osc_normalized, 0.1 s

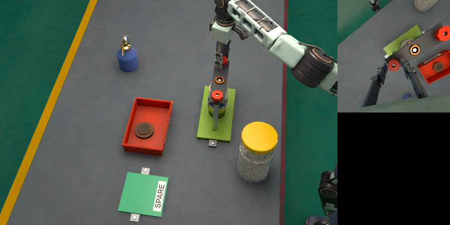R 637 -136 239, 0 0 -100, 19 98 0, 47. Camera 444 967 1416, 21 -56 -80, -95 -30 -4

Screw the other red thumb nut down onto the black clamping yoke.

[0.000, 0.000, 0.000, 0.000, 0.000, 0.152, 0.32]
